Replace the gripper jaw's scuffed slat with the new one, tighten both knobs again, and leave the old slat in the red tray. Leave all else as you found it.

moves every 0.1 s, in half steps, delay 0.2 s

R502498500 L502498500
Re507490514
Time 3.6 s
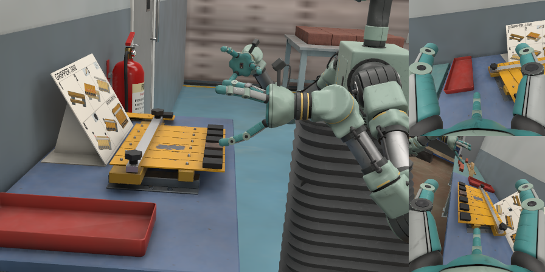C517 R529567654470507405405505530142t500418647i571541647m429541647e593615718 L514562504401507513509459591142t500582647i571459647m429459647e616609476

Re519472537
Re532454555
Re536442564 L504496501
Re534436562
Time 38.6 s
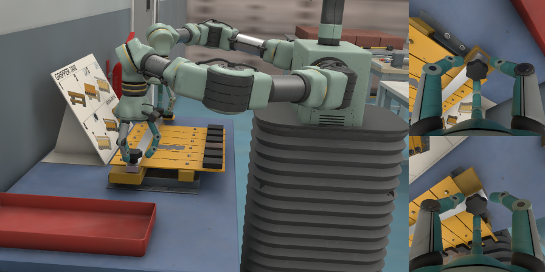C517 R465601642500600500593500538054t500466647i531517647m470518647e510542697 L461602533500600500455500411054t500535646i531482647m470482646e515549488

R504498500500646500500 L502496500500644500500
R502498500500644500500 L502496500500646500500
R502498502500644500500 L502498502500646500500
R502496500500644500500 L502498502500646500500e489550518
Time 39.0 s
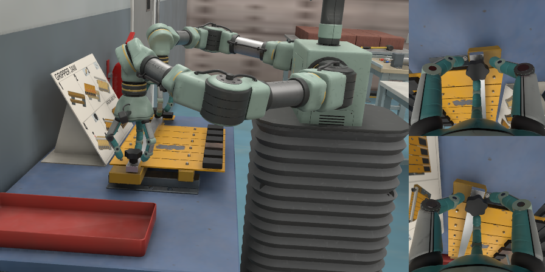C517 R466601642500600500591500458054t500466647i531517647m470518647e510546698 L461602533500600500404500472054t500535646i531482647m470482646e514555489

R504498500500646500500 L502498500500644500500
R502498500500646500500e493538488 L502498500500644500500e491536516
R502498500500646500500 L502498500500644500500
R502498502500638500500t500505500i496498500m504497500 L504498502500638500500t500496500i496502500m503502500
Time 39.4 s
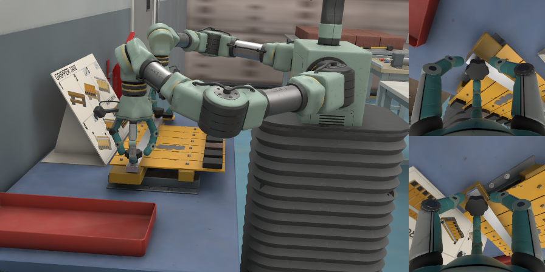C517 R465601642500600500531500405054t500466647i531517647m470518647e509550697 L461602533500600500414500552054t500535646i531482647m470482646e513562490

R502498502500604500500t500513500i489494500m511494500 L504496502500604500500t500489500i490506500m510506500
R504498502500562500500m511494500 L504496502500564500500t500489500i490506500m510506500
R504498500500528500500t500506500i494497500m505497500 L502496500t500495500i496503500m504503500
Rt500505498i494497498m506496497 Lt500493497i491506496m508505496
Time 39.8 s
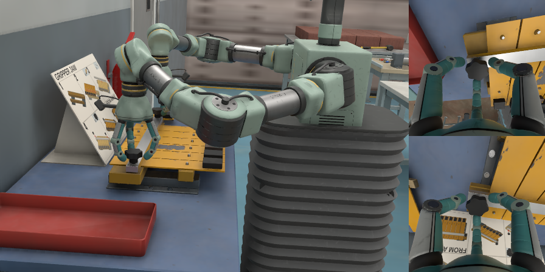C517 R465601642500600500451500413040t500474647i525514647m476514647e508556696 L461602533500600500479500598041t500528646i525485647m475485647e513567492

Rt500514494i482491492m517489491 Lt500483491i478514487m521512488
Rt500521489i474486485m526484484 Lt500476488i472517482m527515483
Rt500520490 Lt500481491i478513487m521511488
Rt500514494i482491491m518488491 Lt500482492i479513488
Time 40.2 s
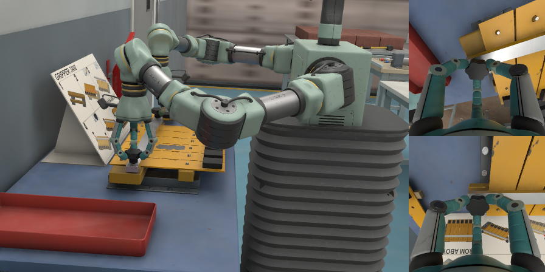C517 R465601642500600500445500416035t500477647i523513647m477514647e508557696 L461602533501600500486500599035t500526646i522487646m479488646e513567492

Rt500514494i481490491m519487490
Rt500515493i480490490m520487489
L504492500
hold
Rm521487489
Lt500479490i475515485m523513486
Lt500477488i472517482m526515483
Lt500474486i470519479m529517480
Lm529517481
R502496500500476500500 L504492500500478502500
R502496500500432500500 L504492500500438502500
R502494500500392500500 L504492500500400500500
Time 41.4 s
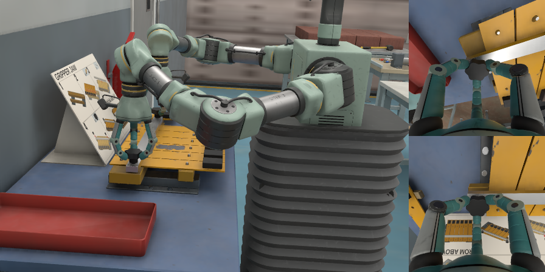C517 R465601642500600500445500416034t500477646i522512646m478513647e508557696 L461602533500600500486500599033t500525645i522488645m480488645e513567492

R504494500500368500500 L502492500500376500500
R504494500500360500500 L502492498500368500500
R504494500500358500500t500517493i479489490m522488489 L502492498500366502500
R504496500500356500500t500519491i477487487m525487486 L502492498500368502500
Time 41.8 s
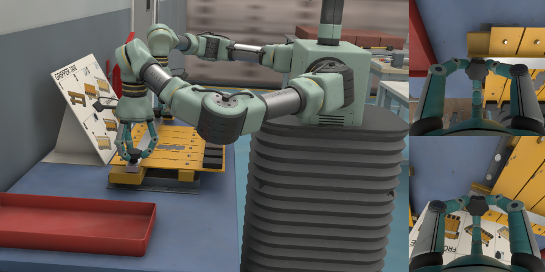C517 R465601642500600500490500401034t500477646i522513646m477512647e509553697 L461602533500600500445500584033t500525645i522488645m480488645e513564490

R504494500500356500500t500521489i475486485m528485484 L502492498500368500500
R506494500500356500500t500523488i472484483m531484482 L502492498500366500500
R506494500500358498500i473485483 L502492498498366500500
R506494500500358498500 L504492496498366500500
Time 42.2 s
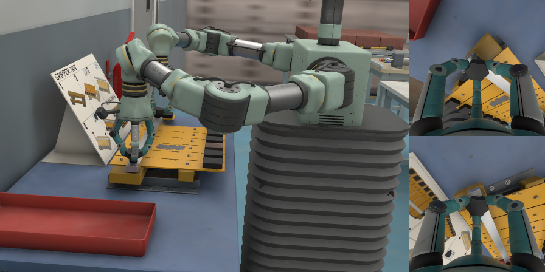C517 R465601642499600500572501431034t500477646i521513646m477512647e509547697 L461602533500600500401500515033t500525645i522488645m480488645e514556489

R506494500500358498500i473484483 L504492496498366502500
R508494500500356500500e500486496 L504492496500366502500
R508494500500356500500e500488496 L504492496500366502500
R508494502500356500500e500488496 L504492496500366500500
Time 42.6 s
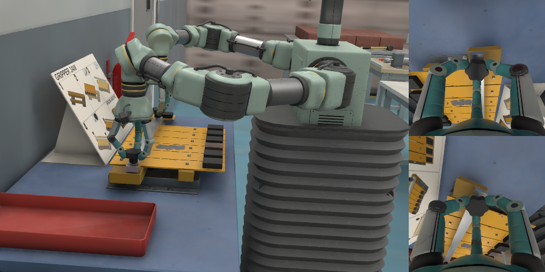C517 R465601642500600500600500494033t500477646i521512646m477512647e510543697 L460602533501600500413500451033t500525645i521487645m479488645e515551488

R508494502500358500500e500480494 L504492496498366500500
R506494502500358500500 L504492498498368500500
R506494502500358500500 L506492498498368500500
R506494504500356500500 L506492498500368500500
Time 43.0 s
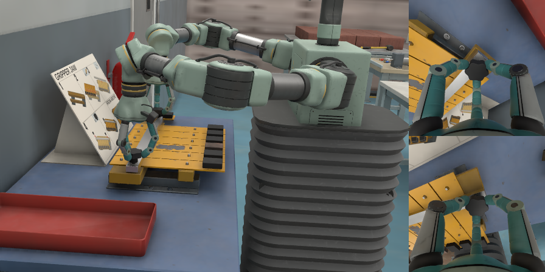C517 R465601642500600500566500575033t500476646i522511646m478512646e510540697 L460602533500600500478500402033t500525645i521487645m479488645e516544488

R506494504502356500500t500525488i471485483m530485482 L506492498500366500500
R506494504502358500500 L506492498500366500500
R506494504500358500500 L506492498498366500500
R506494504500358500500 L506492498498366500500
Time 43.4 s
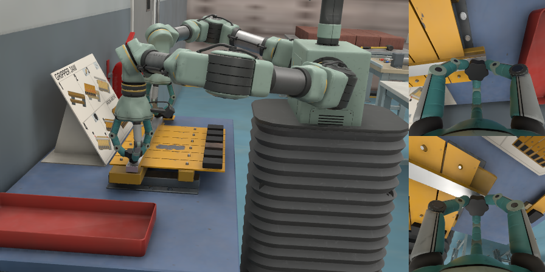C517 R465601642500600500501500600033t500476646i522511646m478512646e511537697 L460602533500600500542500409033t500524645i521487645m479487645e516540488

R504494504500356500500 L506494500498366498500
R504496504500356500500 L504496500500368498500
R504498504500356500500t500523489i471486483m528484483 L504496500500368500500
R502496504500382500500 L504494500500390500500
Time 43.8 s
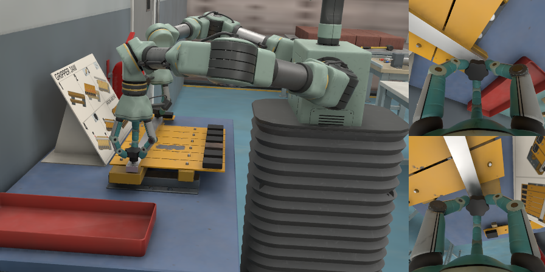C517 R465601642500600500429500570033t500477646i523512646m479513646e511534696 L461601533500600500593500463033t500524645i521487645m479488645e517534490

R502490502500424500500 L504490500498428500500t500476488i471521479m528518481
R502488502 L504490500
Rt500522490i472486484m527483484 L504490500
Rt500516493i478490489m520487489
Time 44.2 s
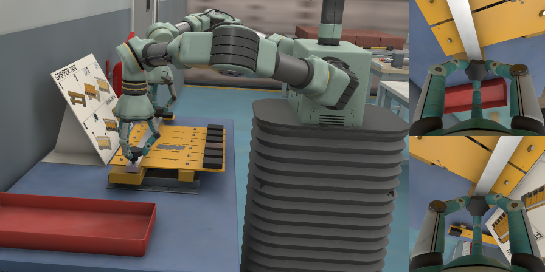C517 R466601642500600500400500508033t500477646i523512646m479513646e512531695 L461601533500600500597500526033t500525645i522487645m479488645e517529491

Rt500515493i479491490m519488490 Lt500480491i476517485m522515487
Lt500483493i480515488m519513489
Rm520488490
hold
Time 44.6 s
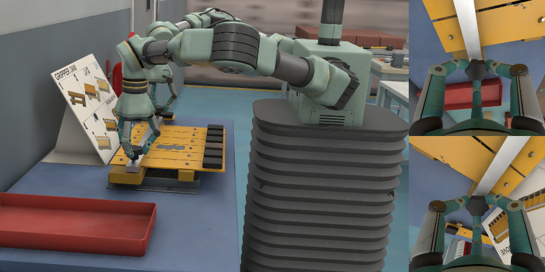C517 R466600642500600500400500504034t500477646i522513646m478513647e512531695 L461600532500600499595500530033t500525645i521488645m479488645e517528492

Rt500516493m521488489
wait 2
R502498504 L502498504
R502500504
hold
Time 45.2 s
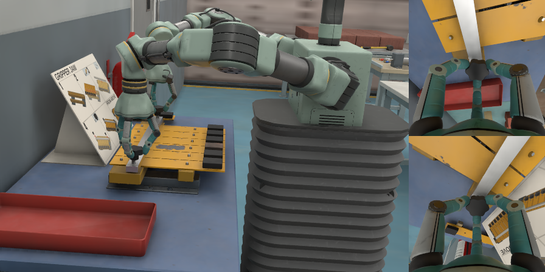C517 R466600642500600500400500504034t500477646i522513646m478513647e512531695 L461600532500600499595500530034t500526646i522488645m479489645e517528492

Rt500517492i478489488m522487488 L502498502
Rt500519491i475487486m525485486
Rt500522490i472486484m528484484
Rt500523489i471485483m529483482
R502496504 L504494502
R506478508500504502500 L508478498500502500500
R509462514500508502500 L516462493500508500500
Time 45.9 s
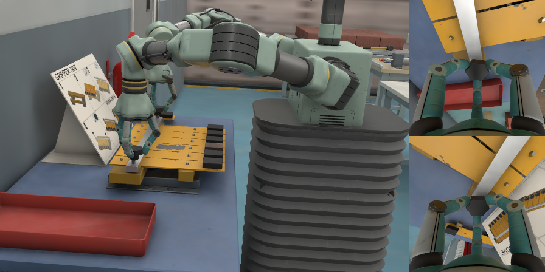C517 R466600642500600500400500504033t500477646i522512646m478513647e512531695 L461600533500600499595500530034t500526646i522488645m479489645e517528492

R521462533500520502500 L541462478500520500500
R534476549500530500500t500517493i478489489m523487488 L570474463500532500500
R543492566500540500500t500515493i479490490m521487489 L592494446500540500500
R547500572500546498500 L601502440500546500500
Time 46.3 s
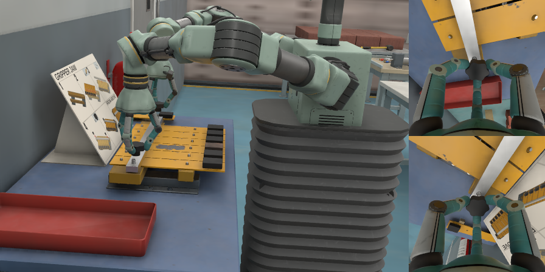C517 R466596644500600500400500508033t500477646i522513646m478513646e513529697 L462596532500600499597500526034t500526646i522488645m479489645e519527490

R547506574500548498500 L605508438500548500500
R547510574500548498500 L603510438500548498500t500480490i479516487m521512488
R545520574502546500500 L603518440500548498500t500477488i476518484m524514485
R545534572502544500500 L596532444500546498500t500475487i473520481m527516483
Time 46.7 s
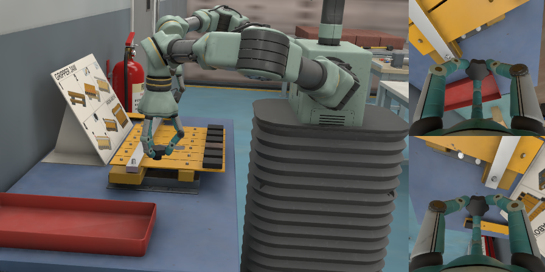C517 R473596655500600500405500532034t500477646i522513646m478513647e520529708 L478596522499600499600501502034t500526646i522488645m479489645e532530477

R538558558502536500500 L578554455500536500500t500476488i474519482m525516484
R528578543500526500500 L555576468500524498500t500475487i473519481m526516483
R515592523500514500500 L531590483500512498500t500480491i479516487m520513489
R506592510 L514594493t500482492i480515488m518512490
